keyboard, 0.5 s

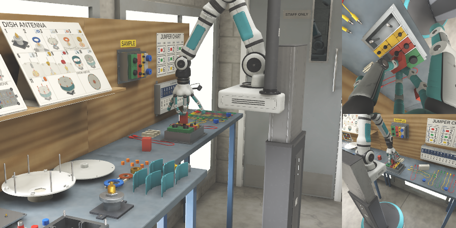R 64 402 2114, 2 100 4, -45 4 -89, 10, tips 0 -13 147, 98 -32 141, 8 10 146, -8 11 147, -98 -32 141. Base. Camera 540, 0 19 98, 100 0 0

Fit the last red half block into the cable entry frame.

> f26 x10 middle -1 1 1
